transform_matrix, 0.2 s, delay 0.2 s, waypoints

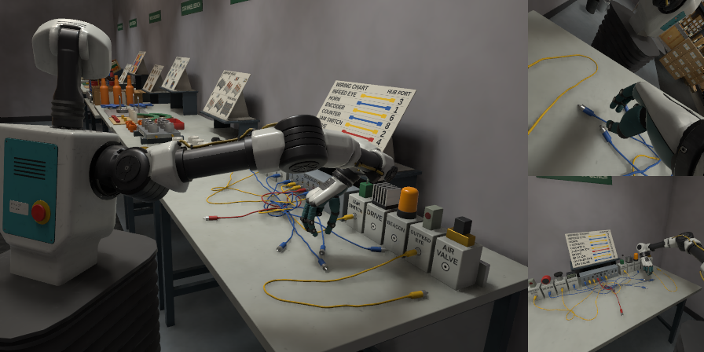R 355 -511 85, 0 0 -100, -56 83 0, 23, tips 15 28 125, 24 66 125, 6 66 125, -10 40 66, -21 39 59. Base. Camera -612 -690 522, 90 32 -29, 34 -94 3
matrix: -0.829 -0.560 -0.002 0.355 -0.560 0.829 -0.003 -0.511 0.003 -0.001 -1.000 0.085; gripper: 0.023; thumb: 0.015 0.028 0.125; index: 0.024 0.066 0.125; middle: 0.006 0.066 0.125; ring: -0.010 0.040 0.066; little: -0.021 0.039 0.059
base: 0.000 0.000 0.000

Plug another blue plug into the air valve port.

matrix: -0.824 -0.566 0.001 0.356 -0.566 0.824 0.004 -0.513 -0.003 0.003 -1.000 0.083; gripper: 0.024; thumb: 0.015 0.028 0.124; middle: 0.007 0.066 0.125; ring: -0.010 0.041 0.065; little: -0.021 0.040 0.058
base: 0.022 0.019 -0.058
